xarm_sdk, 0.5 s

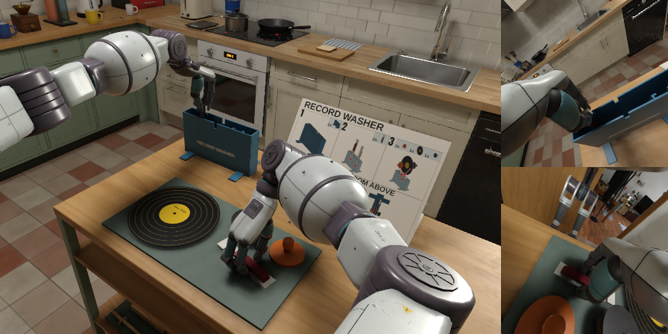R 644 109 28, -1 -1 -100, -99 17 1, 31, tips 22 32 153, 30 83 155, 6 83 154. L 976 562 179, 2 0 -100, -100 -7 -2, 6, tips 22 -42 153, 30 -68 155, 6 -69 155. Base. Camera 138 -236 698, 68 48 -55, 60 -80 5
right.set_servo_cartesian([644.1, 108.7, 28.5, 179.6, -0.4, -99.8])
right.set_gripper_position(219)
right.move_thumb(21.5, 32.0, 152.9)
right.move_index(29.6, 83.2, 155.0)
right.move_middle(6.2, 82.9, 154.3)
left.set_servo_cartesian([976.4, 562.4, 179.3, -178.8, -0.3, -86.2])
left.set_gripper_position(44)
left.move_thumb(21.7, -42.0, 153.1)
left.move_index(30.1, -68.3, 155.2)
left.move_middle(5.7, -68.9, 154.8)
base.move(0.0, 0.0, 0.0)

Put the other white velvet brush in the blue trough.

right.set_servo_cartesian([644.4, 107.9, 28.4, 179.6, -0.4, -99.9])
right.set_gripper_position(147)
right.move_thumb(21.7, 38.2, 153.0)
right.move_index(29.6, 78.7, 154.4)
right.move_middle(5.2, 80.3, 154.3)
left.set_servo_cartesian([971.6, 555.1, 222.2, -178.9, -0.3, -87.8])
left.set_gripper_position(111)
left.move_thumb(21.6, -35.8, 152.9)
left.move_index(30.0, -74.7, 155.2)
left.move_middle(5.7, -75.1, 154.8)
base.move(-0.1, 0.0, 0.0)
